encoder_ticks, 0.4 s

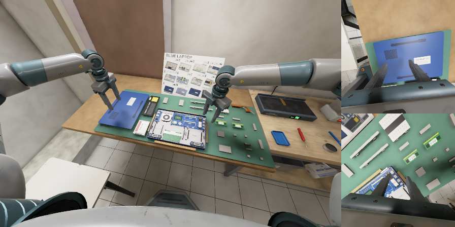R joints 100 38 -111 111 -88 73 -55, 565 -184 89, 0 0 -100, -81 -59 -1, 57. L joints 93 57 -96 99 -89 86 -56, 606 382 119, 0 0 -100, 99 -15 0, 76. Torso joints 729. Base. Camera 133 7 601, 65 5 -76, 8 -100 0
3182,2483,790,3307,1044,2883,1420,57,3103,2697,956,3175,1033,3027,1406,76,729,0,0,2048

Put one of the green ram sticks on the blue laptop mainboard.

3181,2530,795,3303,1046,2894,1140,69,3102,2697,955,3175,1033,3027,1406,76,729,0,0,2048
